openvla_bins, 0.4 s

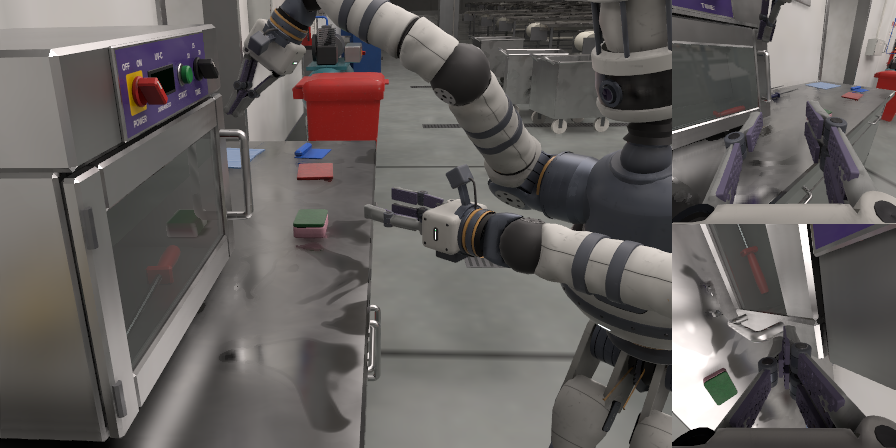R -168 -201 1039, -57 74 37, -77 -63 8, 0. L 79 -24 911, -69 -22 69, 72 -26 64, 50. Camera 465, -2 -94 -35

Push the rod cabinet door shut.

120 128 128 128 124 132 0 128 128 128 128 128 128 106
